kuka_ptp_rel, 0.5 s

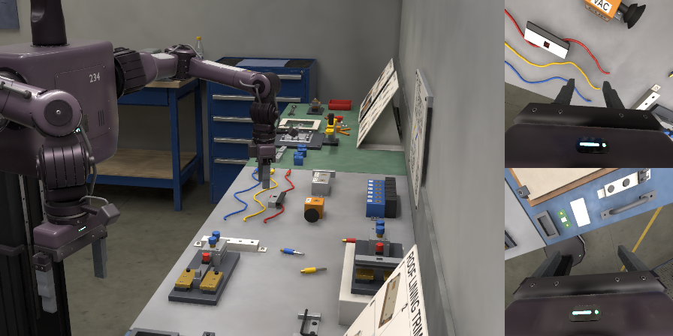R joints -22 121 15 123 -65 18 138, 384 -341 211, 0 0 -100, 0 -100 0, 110. L joints 106 99 -116 102 -81 -4 -51, 328 518 112, 0 -1 -100, 58 -82 0, 54. Torso joints 809. Base. Camera 1018 -998 694, -41 86 -31, 90 43 -1

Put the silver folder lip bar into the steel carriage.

R: PTP_REL {A1 -0.05, A2 0.01, A3 0.01, A4 -0.01, A5 0.03, A6 -0.02, A7 0.01}
L: PTP_REL {A1 -4.96, A2 -1.36, A3 4.17, A4 -16.27, A5 1.41, A6 3.99, A7 28.69}
